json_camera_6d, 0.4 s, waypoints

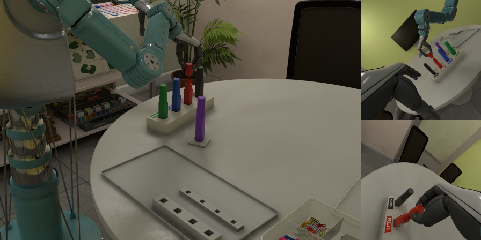R 29 -196 1621, 0 88 47, 96 -13 25, 19, tips 16 30 125, 21 65 126, 4 64 125. L -116 -354 1839, 17 94 28, -73 -7 68, 96, tips 15 12 123, 21 -106 124, 4 -106 125. Base. Camera 747, 2 -89 -45
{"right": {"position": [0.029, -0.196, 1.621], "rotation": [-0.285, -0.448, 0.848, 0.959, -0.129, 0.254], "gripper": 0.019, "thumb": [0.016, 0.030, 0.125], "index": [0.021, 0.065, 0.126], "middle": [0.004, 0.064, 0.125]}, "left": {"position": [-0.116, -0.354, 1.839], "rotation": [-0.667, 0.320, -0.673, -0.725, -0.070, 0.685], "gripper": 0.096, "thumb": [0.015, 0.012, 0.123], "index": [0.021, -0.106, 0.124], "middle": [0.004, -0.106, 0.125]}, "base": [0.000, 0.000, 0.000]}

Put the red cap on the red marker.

{"right": {"position": [0.029, -0.187, 1.625], "rotation": [-0.285, -0.433, 0.855, 0.959, -0.127, 0.255], "gripper": 0.004, "thumb": [0.017, 0.038, 0.122], "index": [0.020, 0.059, 0.124], "middle": [0.004, 0.061, 0.124]}, "left": {"position": [-0.116, -0.354, 1.839], "rotation": [-0.674, 0.319, -0.666, -0.719, -0.077, 0.690], "gripper": 0.096, "thumb": [0.015, 0.012, 0.123], "index": [0.021, -0.106, 0.124], "middle": [0.004, -0.106, 0.125]}, "base": [0.001, 0.000, 0.000]}
